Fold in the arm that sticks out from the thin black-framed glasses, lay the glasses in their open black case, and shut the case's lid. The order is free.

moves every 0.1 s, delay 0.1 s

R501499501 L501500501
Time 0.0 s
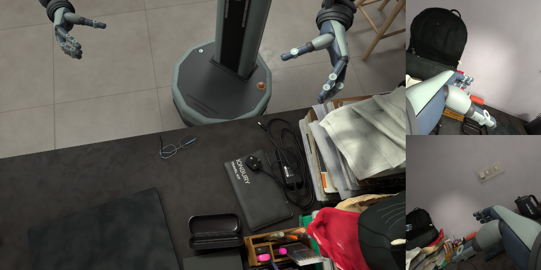C569 R436656372591505460463470412080t513490603i518589604m503590605r489590602e403632471 L547627328421523444442501582080t513510603i518411604m503411605r489410602e539582416

Le502499502
Le508497506
Le509497507
L498501495t500497501i500503501m500503500r500503500
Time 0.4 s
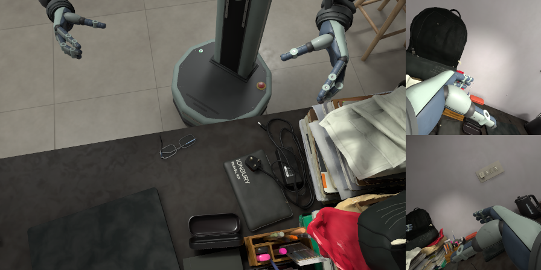C569 R436656372591505460463470412080t513490603i518589604m503590605r489590602e403632471 L547627328421523444442501582080t513510603i518411604m503411605r489410602e542581419

L490503484501500498500t500494501i500506501m500507500r500507500
L480508472502501497500t500491501i500509501m500510500r500510500
L472513465503501496500t500490500i500510500m500511500r500510500
L467517464503501496500t500489500i500510500m500511500r500510500e468518478
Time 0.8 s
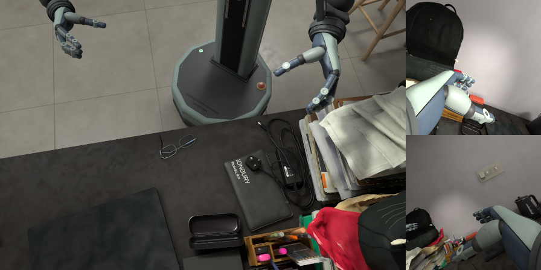C569 R436656372591505460463471412080t513490603i518589604m503590605r489590602e403632471 L539631318421528445443501582068t513501605i518421606m503421605r490420602e533585411

L464521467502501496500t500489500i500510500m500511500r500511500e476514485
L462524473502500497500t500489500i500511500m500511500r500511500e485510489
L462527478502500497500t500489500i500511500m500511500r500511500e490508490
L461530482502500497500t500489500i500511500m500511500r500511500e492508489
